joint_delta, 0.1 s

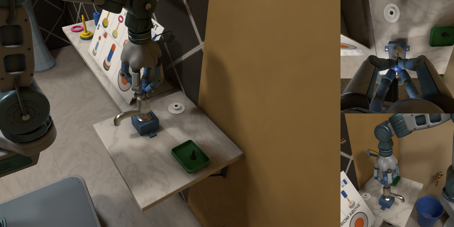R joints 48 -56 5 115 0 60 141, 493 -73 169, 0 0 -100, -66 -75 0, 16, tips 0 -16 157, 16 0 157, 0 19 156, -19 0 157. Torso joints 503. Camera 245 -700 705, 34 63 -69, 88 -47 1

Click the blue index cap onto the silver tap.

R500500500500500499500485t500506497i487501494m500488495r513501494
